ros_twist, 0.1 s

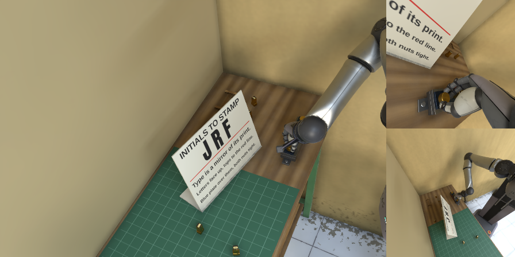R 294 -357 51, 0 0 -100, 35 -94 0, 15, tips 13 26 104, 21 54 105, 5 53 105, -8 37 46. Base. Camera 325 428 1023, 22 -64 -74, -98 -18 -13

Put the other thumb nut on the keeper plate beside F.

twist: {linear: {x: 0.000, y: 0.000, z: 0.000}, angular: {x: -0.01, y: 0.00, z: -2.11}}
gripper: {position: 0.000}
thumb: {thumb_x: 0.000, thumb_y: 0.000, thumb_z: 0.000}
index: {index_x: 0.000, index_y: 0.000, index_z: 0.000}
middle: {middle_x: 0.000, middle_y: 0.000, middle_z: 0.000}
ring: {ring_x: 0.000, ring_y: 0.000, ring_z: 0.000}
cmd_vel: {linear: {x: 0.000, y: 0.000}, angular: {z: 0.00}}
